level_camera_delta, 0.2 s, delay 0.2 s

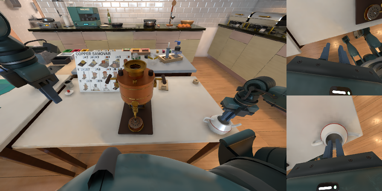R 423 421 280, 0 100 0, 96 0 -26, 12. L -304 226 231, 0 100 0, 89 0 -45, 28. Base. Head -17 43. Camera 508, 0 68 73, 100 0 0

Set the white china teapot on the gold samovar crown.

R500522500500500500526 L500500500
